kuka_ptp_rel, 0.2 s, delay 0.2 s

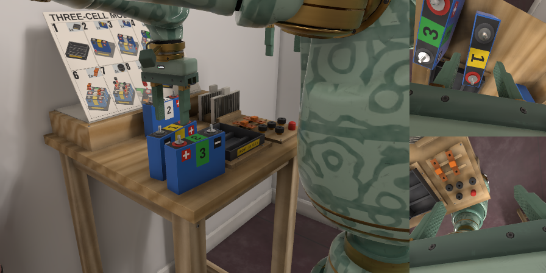R joints 129 59 -112 129 -106 102 -136, 369 -245 219, 1 0 -100, -17 -98 0, 110. L joints 107 43 -107 122 119 -92 24, 397 163 121, 0 -1 -100, 99 16 0, 54. Torso joints 338. Base. Camera -107 615 336, 63 -69 -36, -74 -67 -2

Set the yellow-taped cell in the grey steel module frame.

L: PTP_REL {A1 -1.64, A2 -0.18, A3 -0.40, A4 -0.36, A5 -2.15, A6 0.93, A7 -0.14}
